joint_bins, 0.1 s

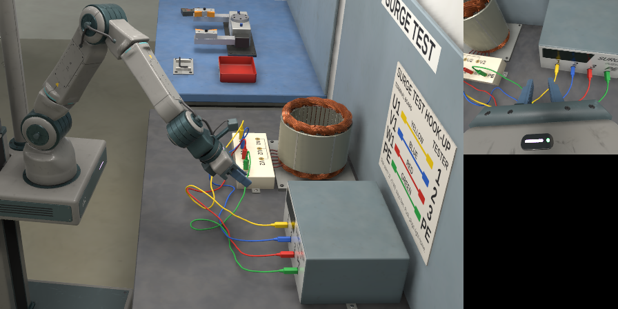R joints 7 26 -29 103 -109 -48 -102, 629 -181 167, 65 26 -72, 38 -92 1, 30. Torso joints 481. Base. Camera 676 -1637 1115, -5 85 -52, 100 8 5

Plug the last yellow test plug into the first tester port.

127 121 127 133 124 126 125 69 128 128 128 128
